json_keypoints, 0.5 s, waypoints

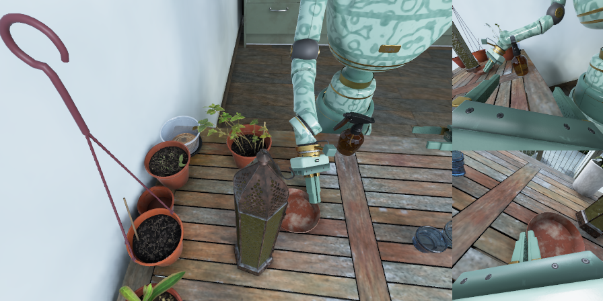R 575 -218 25, 79 18 -59, 49 -77 41, 4. L 364 111 74, -12 -98 -14, -89 18 -43, 110. Camera 919 -392 676, -60 -12 -79, -12 99 -6
{"right": {"points": [480.2, -239.7, 95.7, 568.6, -208.7, 19.7, 580.4, -227.3, 29.7]}, "left": {"points": [378.6, 228.4, 91.0, 306.2, 122.0, 45.7, 421.3, 99.2, 101.7]}}

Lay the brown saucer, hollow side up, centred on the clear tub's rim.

{"right": {"points": [478.3, -235.7, 114.5, 567.9, -205.6, 39.9, 578.2, -221.9, 48.6]}, "left": {"points": [378.7, 228.4, 90.9, 306.3, 122.0, 45.6, 421.4, 99.2, 101.6]}}
